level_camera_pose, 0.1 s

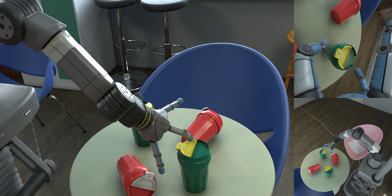R 15 567 754, 53 75 40, 78 -24 -57, 82, tips 0 -48 123, 95 0 110, 0 47 123, -95 0 110. Camera 1462, -5 51 86, 100 9 0
R504642439553575540578476443082t500500500i500500500m500500500r500500500

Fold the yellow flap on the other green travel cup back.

R505644436551577539579476444082t500499500i502500499r498500499
